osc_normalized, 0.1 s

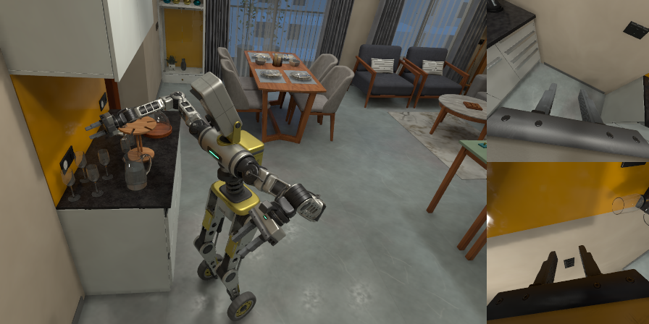R 509 -493 398, 98 0 -21, -21 -5 -98, 42. L 395 551 527, 74 -20 -64, -25 -97 0, 42. Base. Camera 794 985 1211, -54 -62 -57, -79 61 9

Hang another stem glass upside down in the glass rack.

[-0.016, 0.026, -0.025, -0.087, 0.059, 0.025, 0.24, 0.000, 0.000, 0.000, 0.000, 0.000, 0.000, 0.23, 0.000, 0.000, 0.000]
